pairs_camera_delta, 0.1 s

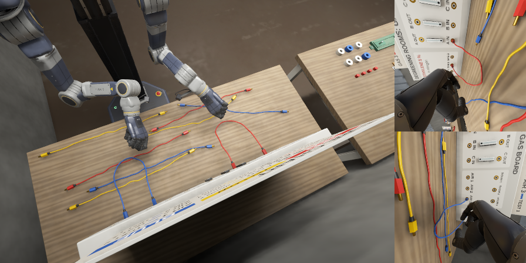R -270 62 767, -51 75 41, 76 62 -18, 12, tips 18 28 106, 17 67 108, 7 43 74, -10 40 66, -21 39 60. L 116 -109 857, 64 1 77, -34 -89 30, 12, tips 17 -28 107, 18 -66 108, 6 -44 74, -10 -40 66, -21 -39 60. Base. Camera 868, 9 -30 -95

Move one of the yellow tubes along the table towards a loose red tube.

R: position x=+2 y=-23 z=+9 rotation rx=+0.1 ry=+1.1 rz=+6.5 grip=+1 thumb thumb_x=+0 thumb_y=+0 thumb_z=+0 index index_x=+0 index_y=+1 index_z=-1 middle middle_x=+0 middle_y=+0 middle_z=+0 little little_x=+0 little_y=+0 little_z=+0 | L: position x=+33 y=-37 z=+16 rotation rx=+1.8 ry=-2.4 rz=-8.0 thumb thumb_x=+0 thumb_y=+0 thumb_z=+0 index index_x=+0 index_y=+0 index_z=+0 middle middle_x=+0 middle_y=+0 middle_z=+0 ring ring_x=+0 ring_y=+0 ring_z=+0 little little_x=+0 little_y=+0 little_z=+0 | base forward=+0 left=+0 turn_left=+0.0
